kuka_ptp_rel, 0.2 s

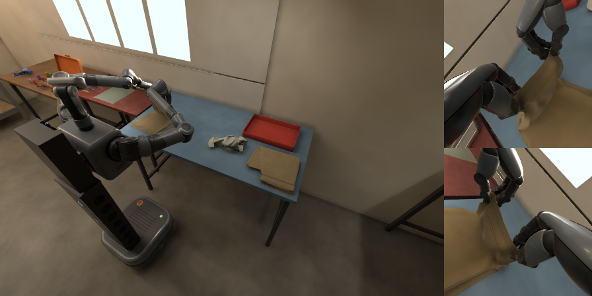R joints 70 37 -51 104 54 -78 42, 603 50 198, 5 3 -100, 84 54 5, 0, tips 17 37 124, 24 55 126, 6 52 126, -13 48 121. L joints 98 85 -91 118 87 -44 30, 604 178 199, 5 -2 -100, -87 49 -5, 0, tips 17 -41 122, 24 -56 124, 6 -53 125, -13 -48 121. Torso joints 556. Base. Camera -271 -905 965, 62 35 -70, 50 -87 1

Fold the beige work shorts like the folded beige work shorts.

R: PTP_REL {A1 0.05, A2 -0.21, A3 -0.12, A4 -0.67, A5 0.10, A6 0.27, A7 -0.32}
L: PTP_REL {A1 -0.15, A2 -0.48, A3 -0.07, A4 -0.66, A5 0.21, A6 0.09, A7 -0.31}
L: GRIP(0.3)
SET_base({forward -36.6, left 0.0, turn_left -0.09})
